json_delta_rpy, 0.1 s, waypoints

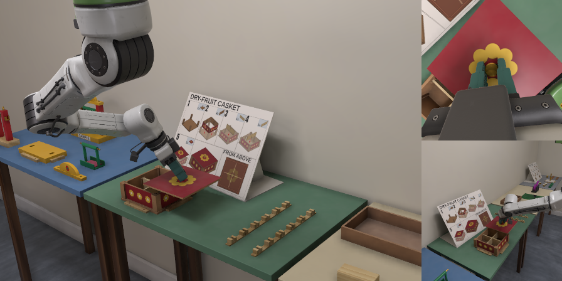R 712 311 118, 40 -25 -88, -52 -85 1, 21. Base. Camera -265 -908 810, 63 69 -35, 72 -69 -6

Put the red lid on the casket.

{"arm": {"position": {"x": -1.8, "y": 77.2, "z": -1.4}, "rotation": {"roll": 0.0, "pitch": -0.3, "yaw": 1.1}, "grip": 0.00}, "base": {"forward": 0.0, "left": 0.3, "turn_left": 0.0}}
